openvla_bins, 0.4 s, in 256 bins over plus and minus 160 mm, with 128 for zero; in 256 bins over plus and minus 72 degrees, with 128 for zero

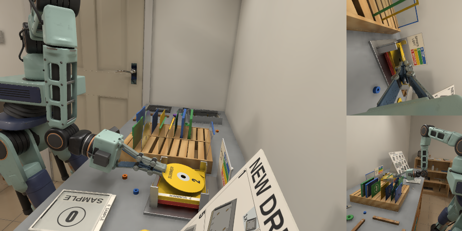R -39 145 566, 95 32 -2, 30 -90 -31, 0. Base. Camera 1178, 7 -95 -29

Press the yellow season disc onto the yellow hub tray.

128 130 129 128 127 128 26 128 128 128
